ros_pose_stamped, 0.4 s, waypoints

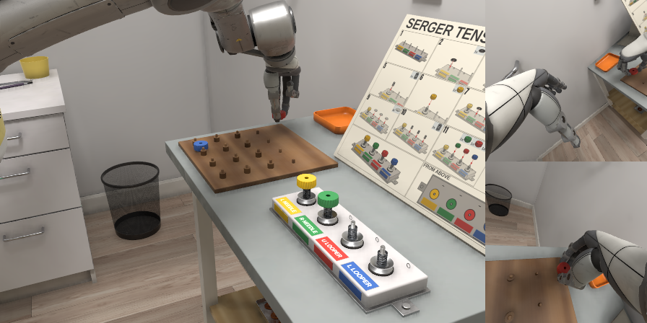R 689 82 876, 0 0 -100, 50 86 0, 21, tips 15 32 134, 26 69 136, 7 69 135, -11 45 63. L 584 340 1086, 0 0 -100, -100 0 0, 104, tips 9 10 133, 25 -112 135, 6 -113 135, -11 -113 131. Base. Camera 381 -900 1222, 20 89 -41, 97 -24 -4
right_pose: {position: {x: 0.6888, y: 0.0822, z: 0.8760}, orientation: {x: 0.261, y: 0.965, z: 0.000, w: 0.001}}
right_gripper: {position: 0.0211}
right_thumb: {thumb_x: 0.0154, thumb_y: 0.0318, thumb_z: 0.1345}
right_index: {index_x: 0.0258, index_y: 0.0688, index_z: 0.1363}
right_middle: {middle_x: 0.0072, middle_y: 0.0694, middle_z: 0.1351}
right_ring: {ring_x: -0.0107, ring_y: 0.0445, ring_z: 0.0630}
left_pose: {position: {x: 0.5838, y: 0.3397, z: 1.0864}, orientation: {x: 0.707, y: -0.707, z: 0.000, w: 0.002}}
left_gripper: {position: 0.1037}
left_thumb: {thumb_x: 0.0088, thumb_y: 0.0100, thumb_z: 0.1331}
left_index: {index_x: 0.0249, index_y: -0.1124, index_z: 0.1349}
left_middle: {middle_x: 0.0065, middle_y: -0.1126, middle_z: 0.1353}
left_ring: {ring_x: -0.0113, ring_y: -0.1133, ring_z: 0.1313}
base: {forward: 0.0000, left: 0.0000, turn_left: 0.000}

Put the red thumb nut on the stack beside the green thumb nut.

right_pose: {position: {x: 0.6801, y: -0.0147, z: 0.8924}, orientation: {x: 0.209, y: 0.978, z: 0.001, w: -0.001}}
right_gripper: {position: 0.0055}
right_thumb: {thumb_x: 0.0164, thumb_y: 0.0448, thumb_z: 0.1315}
right_index: {index_x: 0.0247, index_y: 0.0598, index_z: 0.1333}
right_middle: {middle_x: 0.0062, middle_y: 0.0654, middle_z: 0.1331}
right_ring: {ring_x: -0.0108, ring_y: 0.0461, ring_z: 0.0604}
left_pose: {position: {x: 0.5838, y: 0.3390, z: 1.0867}, orientation: {x: 0.707, y: -0.707, z: 0.000, w: 0.001}}
base: {forward: 0.0001, left: -0.0001, turn_left: 0.000}
